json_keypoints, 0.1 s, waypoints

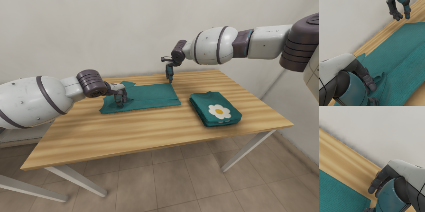R 976 -220 857, 0 -1 -100, 100 -2 0, 36, tips 21 29 153, 30 86 155, 6 86 154. L 787 118 827, 11 -3 -99, -96 26 -11, 16, tips 21 -39 153, 30 -76 155, 6 -76 154. Base. Head -10 42. Camera 257 -15 1247, 73 -13 -67, -17 -98 0
{"right": {"points": [975.4, -219.1, 977.2, 948.0, -219.6, 857.0, 1004.0, -220.5, 857.3], "thumb": [21.5, 29.5, 153.4], "index": [29.7, 86.1, 154.8], "middle": [6.1, 85.9, 154.2]}, "left": {"points": [774.1, 121.3, 946.5, 769.9, 122.9, 825.2, 804.7, 113.5, 829.3], "thumb": [21.2, -39.5, 153.3], "index": [29.7, -76.1, 154.7], "middle": [5.8, -76.2, 154.0]}, "base": [0.0, 0.0, 0.000], "head": [-0.174, 0.733]}

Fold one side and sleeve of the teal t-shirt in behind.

{"right": {"points": [975.7, -219.0, 978.0, 947.6, -219.8, 858.1, 1003.3, -220.7, 857.9], "thumb": [21.8, 29.5, 152.7], "index": [29.7, 86.6, 154.1], "middle": [6.0, 85.7, 153.9]}, "left": {"points": [769.6, 122.4, 944.1, 768.7, 123.5, 822.6, 805.2, 113.3, 828.2], "thumb": [21.2, -38.5, 153.2], "index": [29.7, -78.1, 154.7], "middle": [5.8, -78.2, 155.0]}, "base": [-0.1, 0.1, 0.000], "head": [-0.179, 0.733]}
